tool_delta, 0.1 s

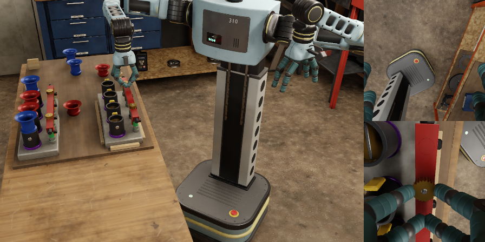R -211 721 1392, 2 100 -7, 96 0 29, 17, tips 18 -17 130, 19 17 131, -19 5 126, -19 -5 127. L 354 569 1119, 0 100 0, -87 0 -50, 112, tips 19 66 131, 19 -66 131, -19 -66 131, -19 66 131. Base. Camera 1702, 0 54 84, 100 -1 0

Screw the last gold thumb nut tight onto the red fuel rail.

R500499499501500507485t500523489i500466481m500480487r500521487 L500500500 B500500500
